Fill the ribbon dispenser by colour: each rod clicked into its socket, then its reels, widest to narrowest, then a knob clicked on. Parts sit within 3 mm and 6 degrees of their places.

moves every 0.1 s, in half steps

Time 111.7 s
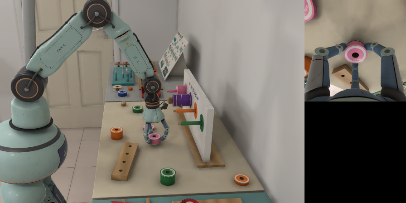C523 R507675572510599503539499408051t500468647i529517647m470517646e452543562

R500474593517514453500
R495472603519516448500
R488470600519518445500
R488466596515520443500
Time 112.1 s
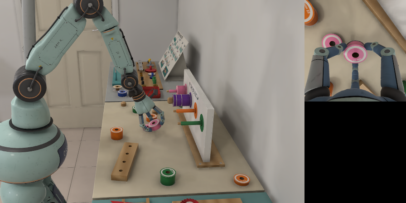C523 R506669594548587513526500403051t500468647i529517647m470517646e443536570

R497466595513518439500
R506470594512514440500
R515472597510512439500
R521470599508512438500
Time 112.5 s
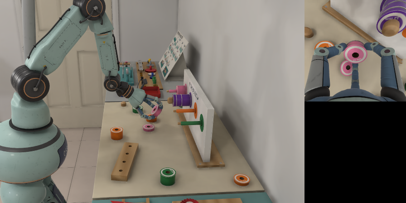C523 R508661615582556512515499401051t500468647i529517647m470517646e441541587

R516466592508510438500
R509462584508508438500
R500458571507506441500
R497460554504504447500
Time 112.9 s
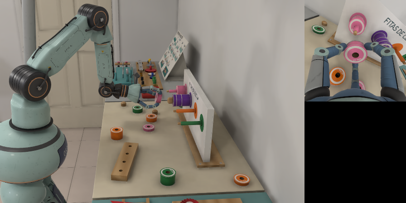C523 R510651631598516508509500400051t500468647i529517647m470517646e441555607

R504470536504502462500
R513480520504502476500
R518490510501500487500
R519498504
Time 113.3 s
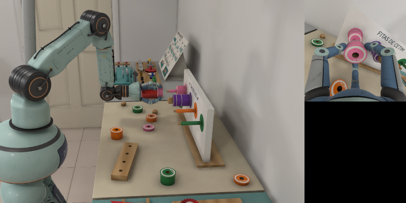C523 R512646635600500508508500400051t500468647i529517647m470517646e441562612

hold
R504500500
hold
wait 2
R512500500
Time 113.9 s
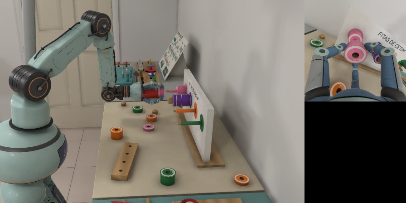C523 R513646635600500508508500400051t500468647i529517647m470517646e442562612

R523500502
R530502502
R533502503
R537500502
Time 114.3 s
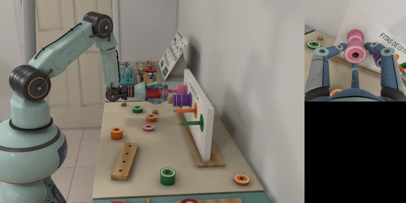C523 R519647636600500508508500400051t500468647i529517647m470517646e445563610

R540500503
R540502503
R537500502
R528500503
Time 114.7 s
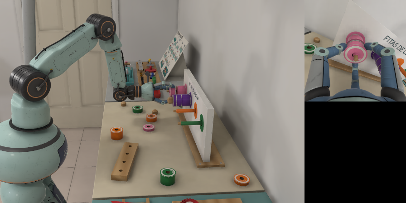C523 R528647636600500508508500400051t500468647i529517647m470517646e448565608

R520500501
R510500501
hold
hold
Rt500506498i492495497m507495498
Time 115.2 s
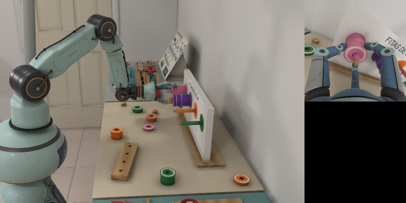C523 R530647637600500508508500400051t500467646i529517646m470517646e449566608

R503500501t500500501i499500500m501500500
Rt500498500i502501500m498501500
R502500499t500496500i503502500m497502500
R500500500t500489499i509505500m491505500
R493500500t500489500i509505500m491505500
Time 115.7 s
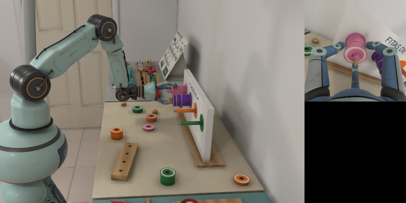C523 R530647637600500508508500400066t500459646i535521647m464521646e449566608

R477500498t500493500i506503500m495503500
R463500498
R456502495503496505500
R455506493508490512500
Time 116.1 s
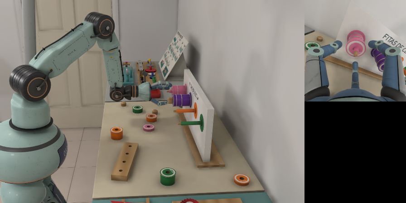C523 R522647636599503511510502401074t500455647i539522647m461523646e446563609

R462514482516484525500
R468518473523482540500
R470522465524486551500
R468526461520490561500
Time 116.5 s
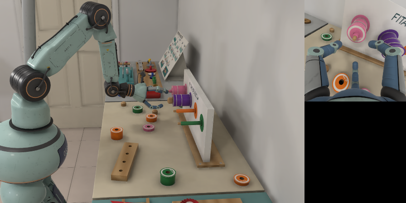C523 R514652630592530524518522404074t500455647i539522647m461523646e444552599

R463528462515494564500
R458528465509496566500
R456526469503496567500
R454522470496494567500
